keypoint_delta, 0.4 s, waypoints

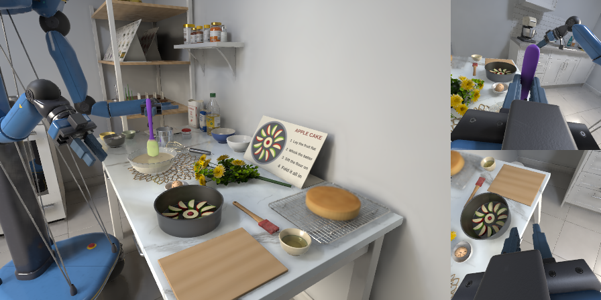R -336 251 642, 65 70 -31, -43 0 -90, 25. L -340 243 1178, 18 -2 -98, -98 0 -18, 19. Base. Camera 502, 0 34 94, 100 0 0

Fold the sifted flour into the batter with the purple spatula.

R500500500 L500474502520504503482504496 B500500500
